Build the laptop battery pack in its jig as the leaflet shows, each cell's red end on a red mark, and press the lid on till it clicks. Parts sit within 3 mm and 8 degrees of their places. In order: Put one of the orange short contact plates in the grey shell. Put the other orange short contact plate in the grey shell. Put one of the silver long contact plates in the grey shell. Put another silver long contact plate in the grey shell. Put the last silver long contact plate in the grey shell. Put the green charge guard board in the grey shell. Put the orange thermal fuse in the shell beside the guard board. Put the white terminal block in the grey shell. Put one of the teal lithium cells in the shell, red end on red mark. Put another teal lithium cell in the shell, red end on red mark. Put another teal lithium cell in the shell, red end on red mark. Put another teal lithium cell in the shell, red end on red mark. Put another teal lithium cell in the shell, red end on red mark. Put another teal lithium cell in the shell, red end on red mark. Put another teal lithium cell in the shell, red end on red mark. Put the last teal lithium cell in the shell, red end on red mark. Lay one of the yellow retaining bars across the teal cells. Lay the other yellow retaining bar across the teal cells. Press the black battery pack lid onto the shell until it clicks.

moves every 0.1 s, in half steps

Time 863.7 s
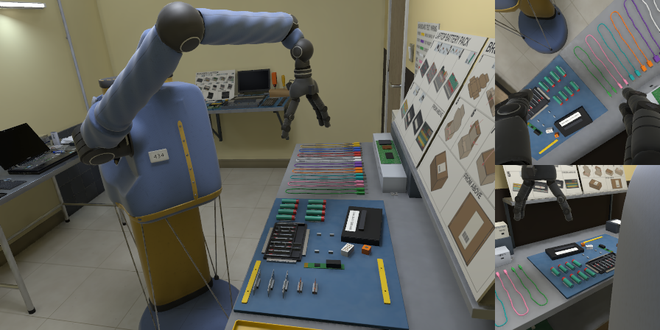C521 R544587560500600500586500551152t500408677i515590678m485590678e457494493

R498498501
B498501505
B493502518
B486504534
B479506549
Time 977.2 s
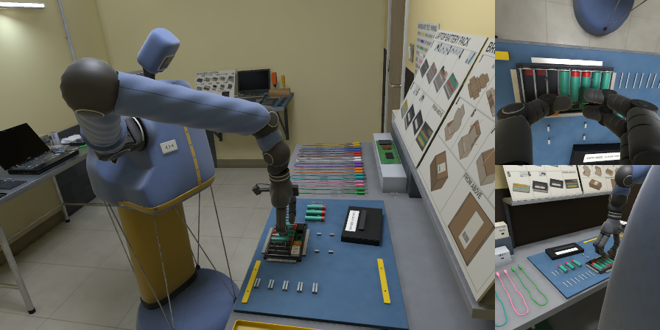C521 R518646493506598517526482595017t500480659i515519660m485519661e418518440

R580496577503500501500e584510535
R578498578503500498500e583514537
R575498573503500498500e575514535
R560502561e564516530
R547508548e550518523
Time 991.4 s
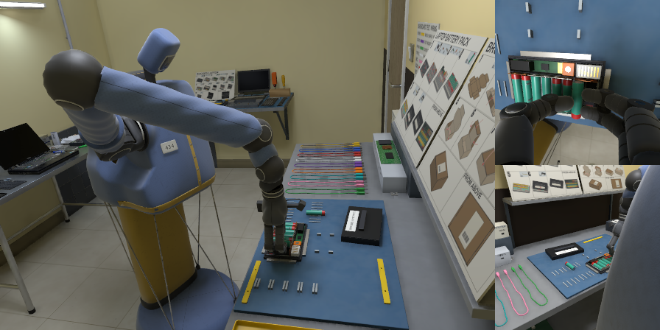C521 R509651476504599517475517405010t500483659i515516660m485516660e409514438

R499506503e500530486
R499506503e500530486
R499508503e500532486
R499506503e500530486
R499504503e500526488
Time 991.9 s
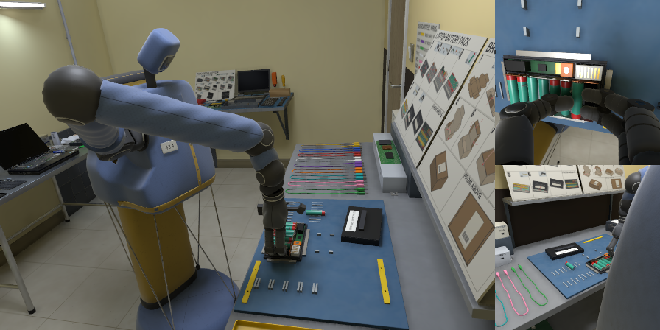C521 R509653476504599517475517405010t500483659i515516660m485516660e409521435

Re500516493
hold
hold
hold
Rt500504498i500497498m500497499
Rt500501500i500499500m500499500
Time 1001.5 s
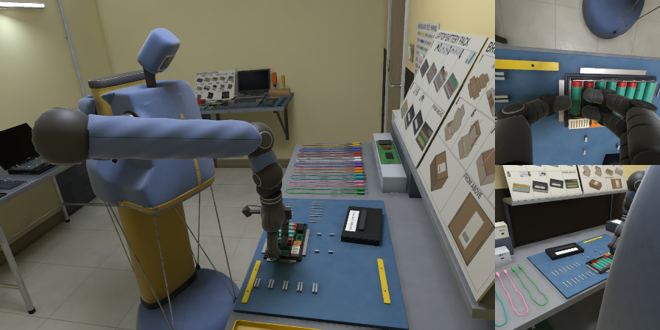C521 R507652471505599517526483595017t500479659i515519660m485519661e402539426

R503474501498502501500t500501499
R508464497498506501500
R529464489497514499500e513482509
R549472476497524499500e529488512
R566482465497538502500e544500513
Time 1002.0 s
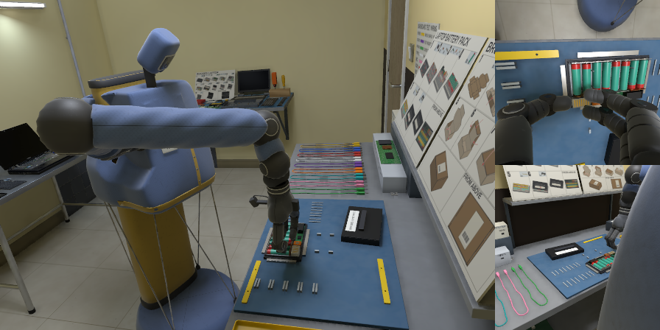C521 R515645467506599514540484590016t500480659i515519660m485519661e405535428

R577492461495548503500e554508513
R580496458494556502500e560510516
R580496458492560503500e562510520
R577496461493564504500e568508525
R578498462493566504500e575492535
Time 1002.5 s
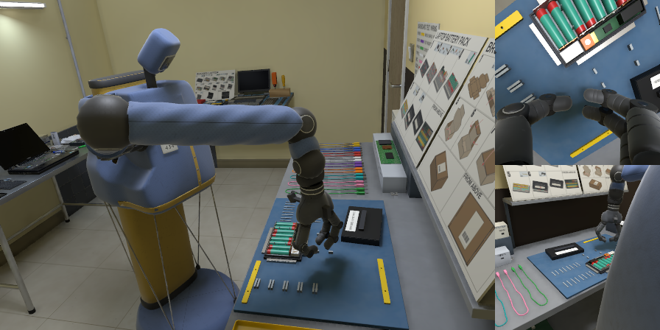C521 R536644455507600506582490556016t500480659i515519660m485519661e422536434

R580496461493566504500e578490541
R580494461495564503500e582500543
R579498460496562505500e588496553
R579498457496560505500e594502559
R580496458496554505500e593522557
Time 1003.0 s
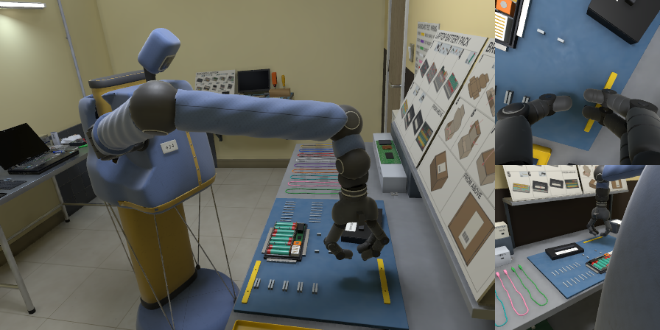C521 R558644443503600501600497501016t500480659i515519660m485519661e445534447

R574502463498546504500e592528560
R561508469497536502500e580520558
R548512474496526500500e566526548
R530514483497514499500e545530530
R515514493499506498500
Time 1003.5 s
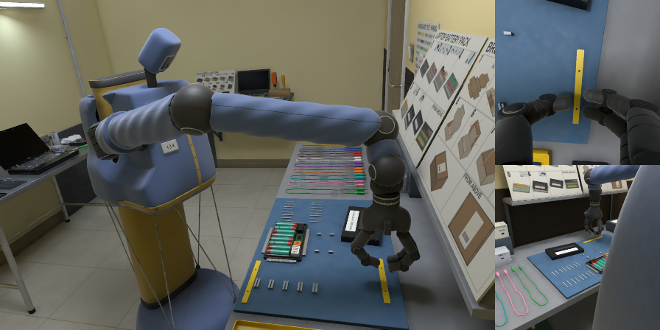C521 R571648435501600500597499476016t500480659i515519660m485519661e464540460

R504508500
hold
hold
hold
hold
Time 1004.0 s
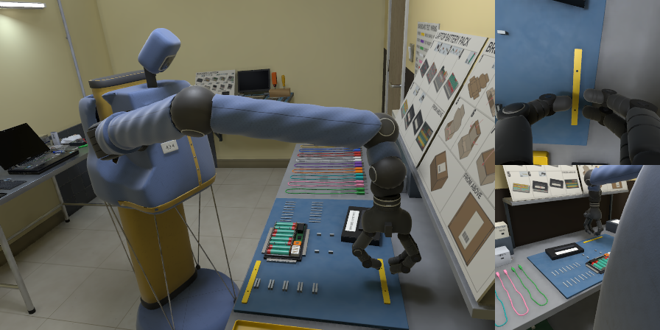C521 R572648435501600499597498476016t500480659i515519660m485519661e464541460

R499508503
R498520504
R496532505499500503500
R499534506
R500530504500498500500
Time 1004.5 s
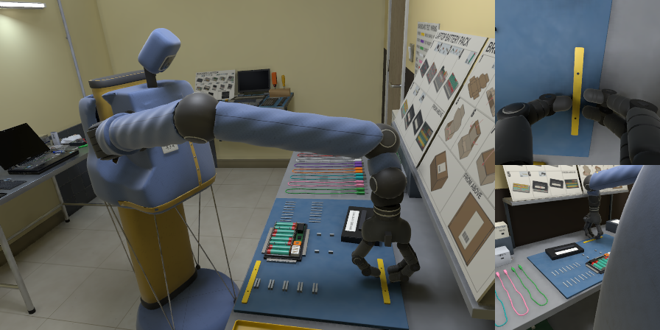C521 R572656436500600499597500476016t500480659i515519660m485519661e465545460

R499518503t500504500i500496500m500495500
R497506502t500505500i500495500m500494500
Ri500495500
R499496503t500504500i500495500m500494500
Rt500499500i500495500m500499500
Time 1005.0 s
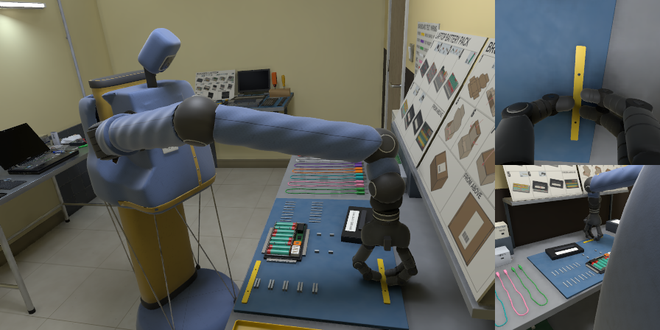C521 R571658436501600499597499477007t500484659i515513661m485513661e465546459

Ri500500499m500499499
Rt500502498i500499499m500498498
Rt500504497i500498498m500497498
R499496503t500503498i500498499
R499488503t500504498i500497499
R498476504m500496499
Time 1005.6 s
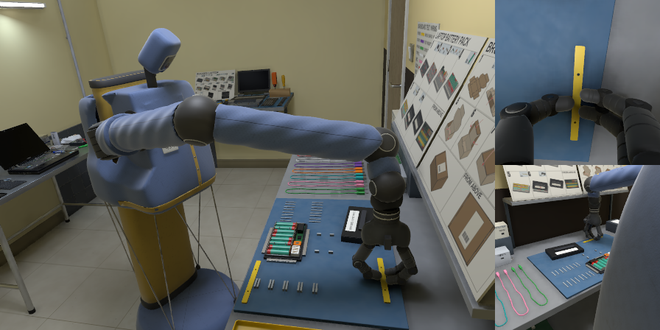C521 R571657436501600499597499477007t500483659i515513660m485513660e465546459

R494460509t500505497i500496498m500496498
R486450516e492472503
R467452533e473464487
R448460552e452466469
R430474566500502500500e438472459
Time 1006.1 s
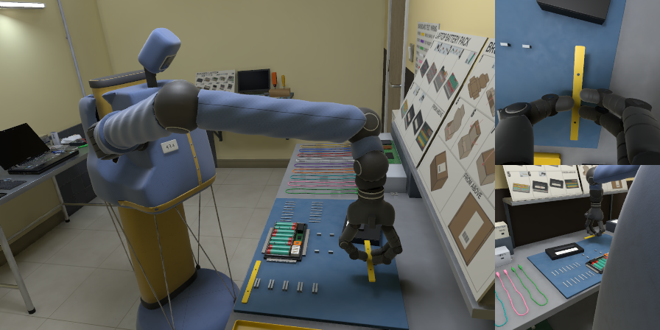C521 R563646444501600499597498476007t500483659i515513660m485513660e456536455

R422486575e435480458
R418494580e438490459
R420496579e444476472
R420498579e452466483
R418498583503502501500e452472483
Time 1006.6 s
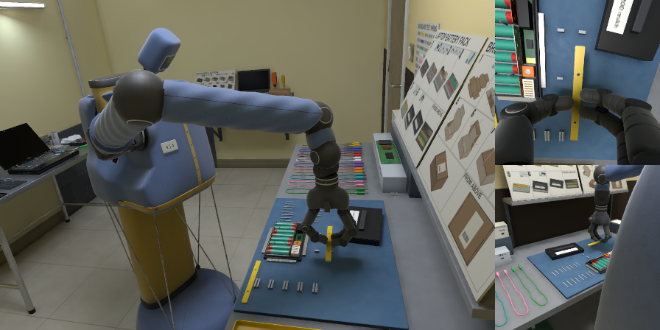C521 R541645465502600498597498475007t500483659i515513660m485513660e438527445

R418498580
R417500579
R426502573e468502483
R434502568e475500487
R446506556e484504489
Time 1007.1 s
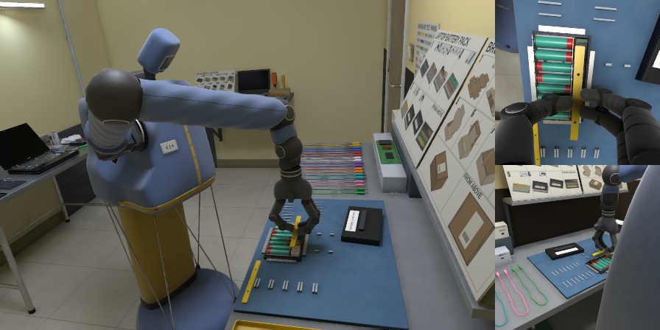C521 R521645484503600499597497475007t500483659i515513660m485513660e427525441

R457514541e489510490
R474518526
R488516515
R495508508
R498502504
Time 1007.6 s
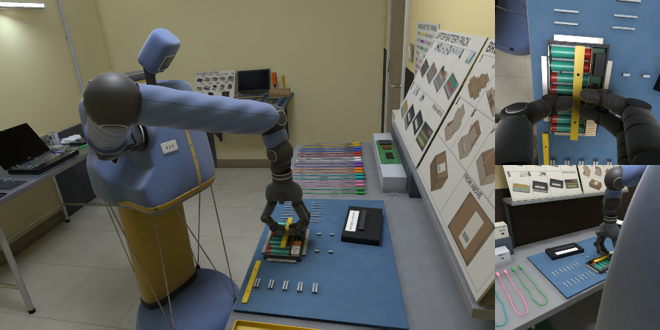C521 R516649489502600499597498475007t500483659i515513660m485513660e425526439

hold
hold
R501500502
R503504501
R503506501498502501500
R501506502
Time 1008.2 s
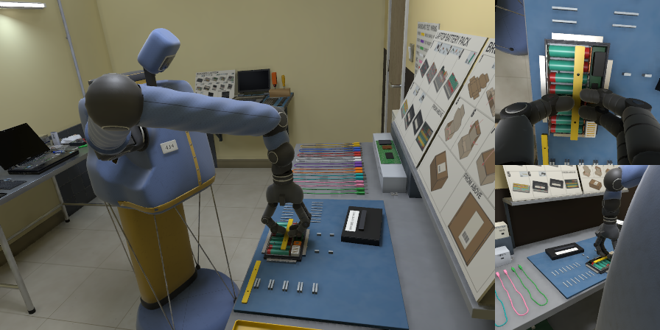C521 R516651488501600499597499474007t500483659i515513660m485513660e426527439

R501506502
R499506503
R499504503
hold
hold
hold
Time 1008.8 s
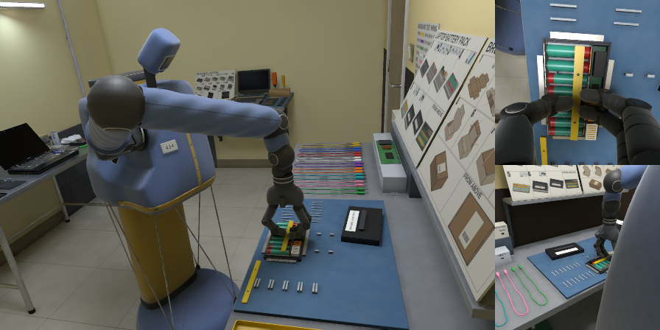C521 R517652488501600499597499474007t500483659i515513660m485512660e427528439

Rt500503499i500498499m500498499
Rt500501500i500499500m500499500
Rt500498500i500502500m500502500
Rt500497500i500503500m500503500
Rt500495499i500505500m500505500
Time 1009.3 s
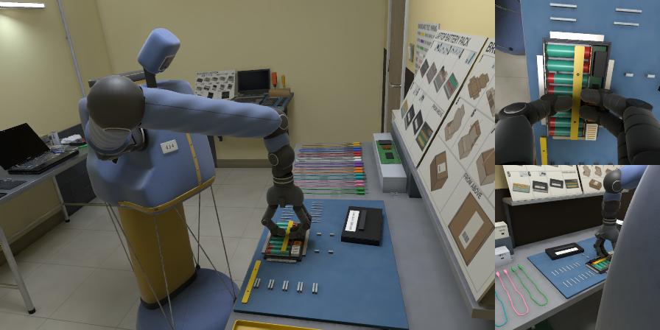C521 R517652488501600499597499474009t500482659i515513659m485513660e427528439

Rt500497500
Rt500499500i500504501m500504501
Ri500503501m500503501
R499496503i500503501m500503501
hold
R499492503
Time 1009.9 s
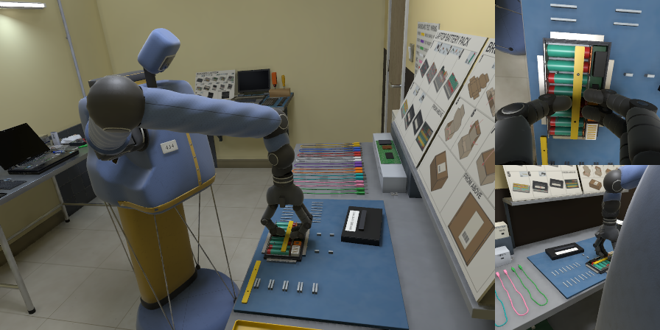C521 R517652488501600499597499474017t500479659i515519660m485518660e427528439

R501486502
R497480499i500499500
R491472494
R480470480e469486492
R464478459501500502500t500501500e450490482
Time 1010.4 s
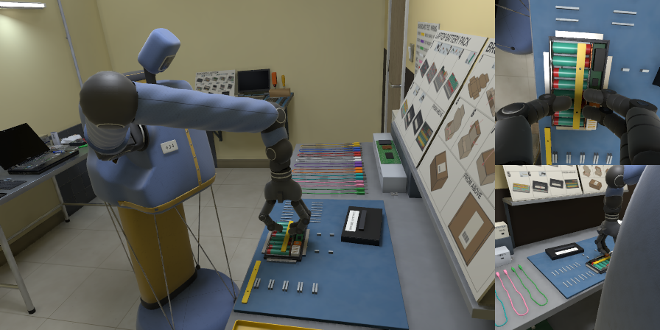C521 R514647486501600499597499474017t500479659i515518660m485519660e423525438

R448486441e432500472
R436494425e417508467
R431496421499500503500e416510468
R433498424i500501500e419510473
R444500434e429510478
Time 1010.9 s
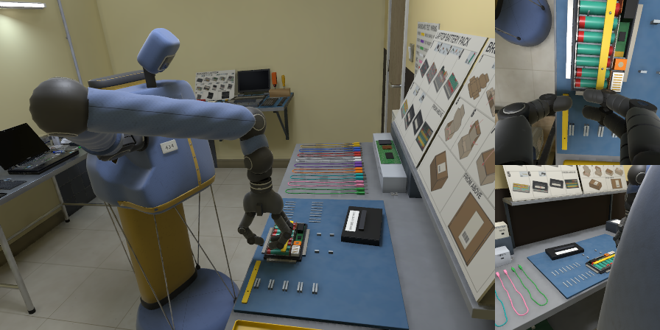C521 R499645468500600500597500474016t500480659i515518660m485519660e401526430

R454506446499500503500e446514482
R468510464e465514486
R481514481
R491510494
R497504499
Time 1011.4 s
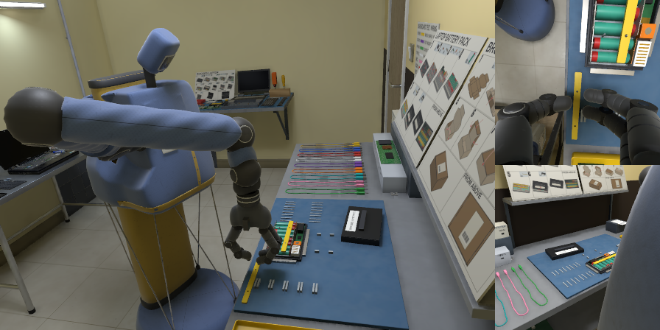C521 R490649456499600500597501474016t500480659i515519660m485519660e392528427

hold
hold
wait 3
R502496503
hold
hold
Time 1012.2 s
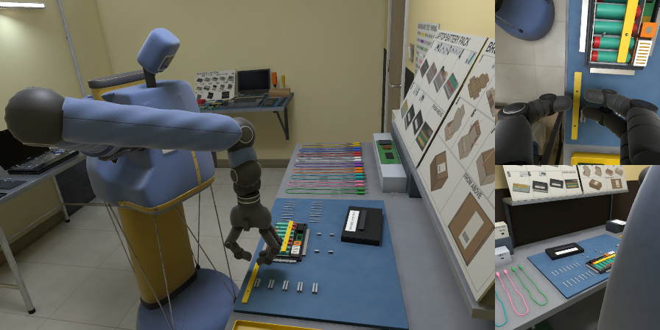C521 R490649456499600500597501474016t500480659i515519660m485519660e392528428

hold
R499508503
R499520503
R500530500502500499500
R500532500
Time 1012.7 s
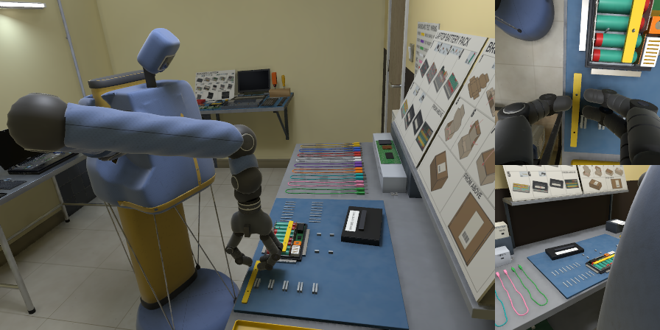C521 R490654456499600500597501474016t500480659i515519660m485519660e393531427

R499526503
R499518503t500504500i500496500m500495500e503510498
R499506503t500505500i500495500
Rt500505500i500495500m500495500
Rt500504500i500495500m500495500
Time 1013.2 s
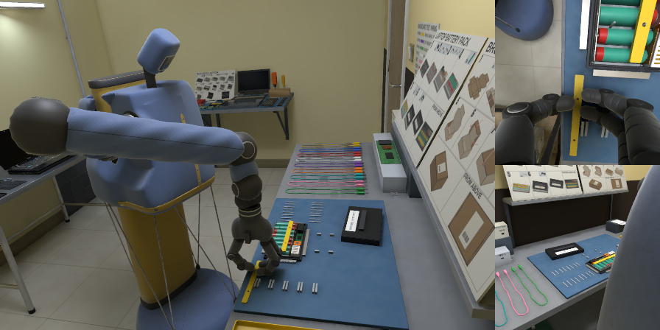C521 R490658456499600500597501474007t500485659i515514660m485514660e393533426

R499498503t500503500i500495500m500495500
Rt500500499i500499499m500499499
Rt500502497i500498498m500498498
Rt500504496i500497497m500497497
R499496503
R499488503t500505497i500496498m500496498
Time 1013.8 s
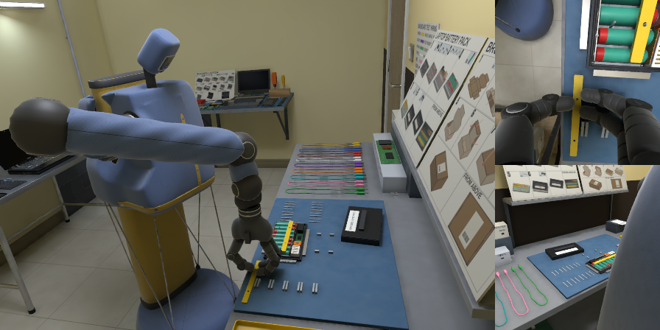C521 R490658456499600500597501474007t500484659i515514660m485513660e393533426

R500478504
R503464508
R507454515
R517454539
R528460563e542474518
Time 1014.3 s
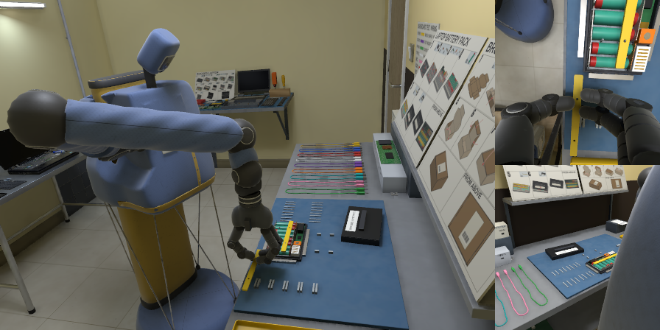C521 R492649460500600500597500474007t500484659i515514660m485513660e394529428

R537474581498498501500e562476522
R543488594e572486523
R544496600e578494526
R544496595e577498527
R540498589e571500526
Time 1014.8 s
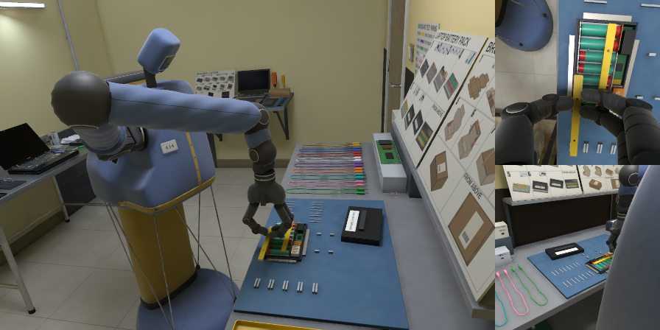C521 R503646484499600499597501475007t500484659i515514660m485513660e414524436

R537500581e565504525
R528504567e553506521
R522510550e540510515
R513514532
R506514517
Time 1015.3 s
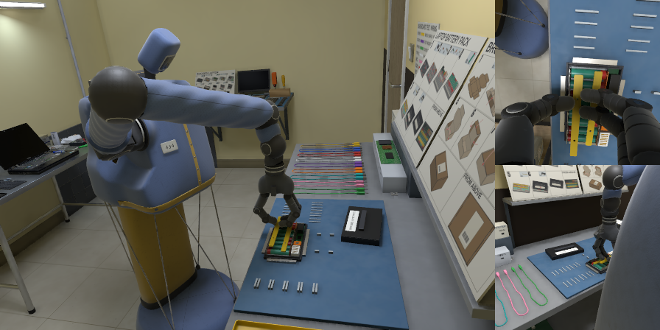C521 R511648500499600499597501475007t500484659i515514660m485513660e428524441

R502506506
hold
R499498503
hold
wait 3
R498498501
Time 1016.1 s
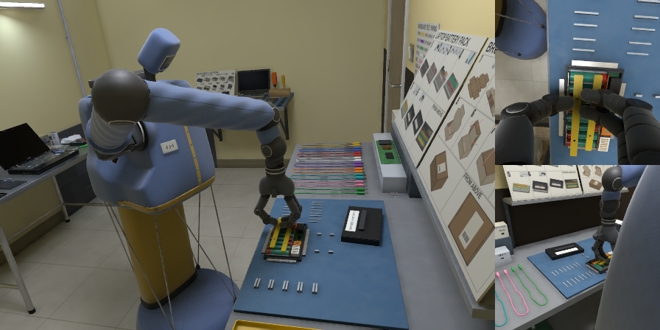C521 R511649501499600500597501475007t500484659i515514660m485513660e429525441

hold
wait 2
R499500503
R500502504
R500504504
R499506503
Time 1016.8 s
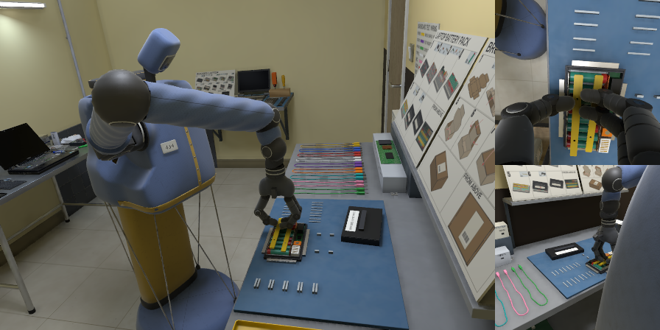C521 R511650501499600500597501475007t500484659i515514660m485513660e429526441

R499506503
R499504503
R499502503
R499500503
hold
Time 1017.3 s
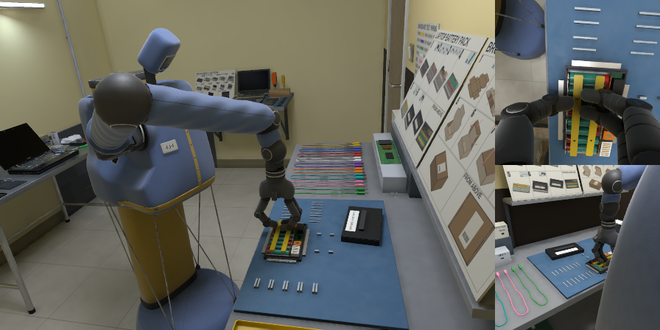C521 R511652501499600500597501475007t500484659i515514660m485513660e430527441

hold
Rt500503498i500498499m500498499
Rt500500499i500499500m500499500
Rt500498500i500502500m500502500
Rt500497500i500503500m500503500
Rt500496500i500505500m500505500
Rt500497500
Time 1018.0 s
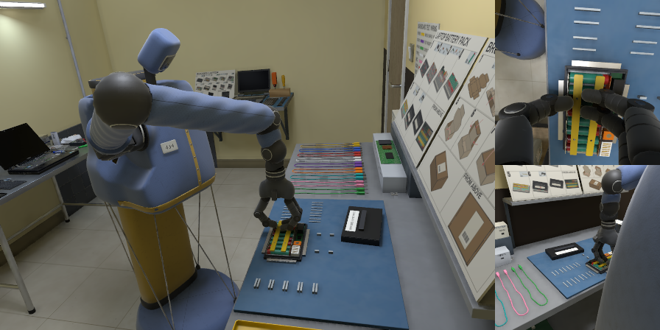C521 R511652501499600500597501475011t500482659i515515660m485515660e430527441

hold
hold
R499496503
R499494503
R499492503
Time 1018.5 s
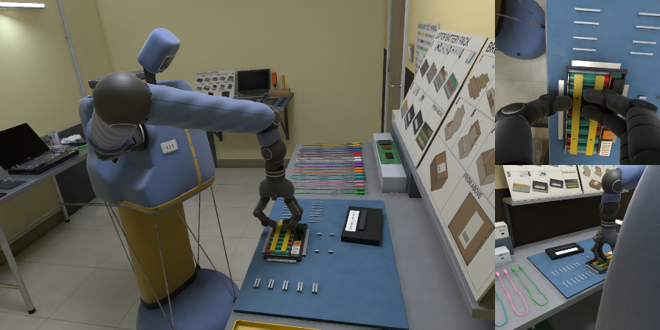C521 R511652501499600500597501475016t500480658i515518660m485518660e430527441

R499488503
R504480502500502500500t500499500i500501500m500501500
R511470502
R529470501e511484514
R555476501500502500500e532486525
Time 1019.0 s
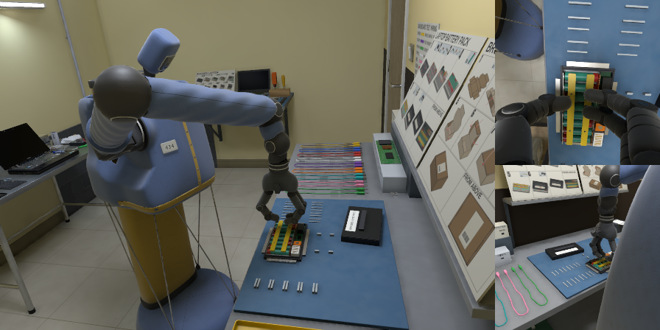C521 R515646500499600500596501474017t500479658i515519660m485519660e430524443

R581484501500504500500
R600492501497506499500
R610496499497506499500
R614496501499508498500e579512549
R614498501499508498500e577512553
